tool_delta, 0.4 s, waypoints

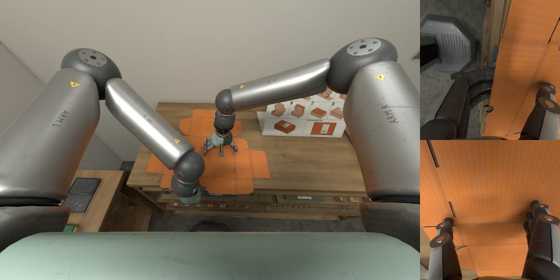R 50 580 380, -1 100 8, -100 -1 1, 126, tips 0 -79 143, 23 78 145, 0 75 146, -23 74 146. L -69 606 175, -1 99 16, 0 -16 99, 74, tips 0 99 130, 23 7 134, 0 7 134, -23 7 134. Base. Head 0 53. Camera 597, 0 80 60, 100 0 0

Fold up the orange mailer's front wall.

R508497512503501498493t500518506i500473507m500491503r500500500 L500507480500499505499t500500500i500500500m500500500r500500500 B500500500
